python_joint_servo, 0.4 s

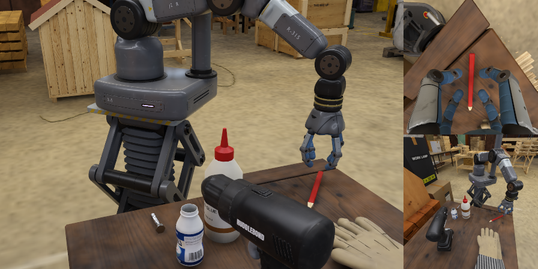R joints -84 70 55 0 55 37, 70 510 57, 0 -1 -100, 68 73 0, 42, tips 0 -28 123, 28 0 123, 0 28 123, -28 0 123. Torso joints 298. Camera 935 594 466, -84 -37 -39, -41 91 0
arm.servo_j([-1.473, 1.213, 0.963, 0.000, 0.968, 0.650])
arm.gripper.move(0.042)
arm.move_thumb(0.000, -0.028, 0.123)
arm.move_index(0.028, 0.000, 0.123)
arm.move_middle(0.000, 0.028, 0.123)
arm.move_ring(-0.028, 0.000, 0.123)
torso.move(0.298)

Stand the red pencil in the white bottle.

arm.servo_j([-1.479, 1.245, 0.923, -0.001, 0.969, 0.670])
arm.gripper.move(0.043)
